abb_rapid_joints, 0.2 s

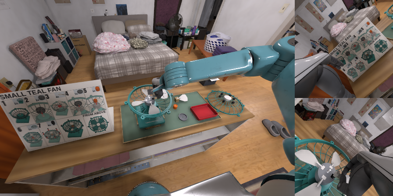R joints 113 44 -109 123 52 -71 88, 510 -158 186, 5 0 -100, 100 1 5, 0, tips 17 39 106, 19 53 108, 7 43 66. L joints -5 64 69 138 90 -111 25, 300 427 317, 0 0 -100, -100 0 0, 96, tips 15 12 123, 21 -106 124, 4 -106 125. Torso joints 272. Base. Head -14 46. Camera 161 -20 548, 68 -17 -72, -25 -97 0
T_ROB_R: MoveAbsJ [112.6,44.4,-108.9,123.1,52.1,-71.3,87.7], vmax, fine, tool0;
T_ROB_R: g_MoveTo 0.0;
T_ROB_R: Set_thumb [17.2,38.6,106.4];
T_ROB_R: Set_index [18.8,53.5,108.1];
T_ROB_R: Set_middle [6.5,43.4,65.9];
T_ROB_L: MoveAbsJ [-5.3,63.9,68.7,137.6,89.5,-111.5,24.5], vmax, fine, tool0;
T_ROB_L: g_MoveTo 96.0;
T_ROB_L: Set_thumb [15.1,12.0,123.1];
T_ROB_L: Set_index [21.2,-105.6,124.2];
T_ROB_L: Set_middle [4.1,-106.2,125.3];
Set_torso [271.5];
Set_base [0.0,0.0,0.0];
Set_head [-14.3,45.8];

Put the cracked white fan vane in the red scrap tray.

T_ROB_R: MoveAbsJ [114.4,44.6,-107.4,123.1,55.0,-72.4,86.1], vmax, fine, tool0;
T_ROB_R: g_MoveTo 0.1;
T_ROB_R: Set_thumb [17.8,41.4,104.3];
T_ROB_R: Set_index [19.3,51.5,105.9];
T_ROB_R: Set_middle [6.4,43.4,65.8];
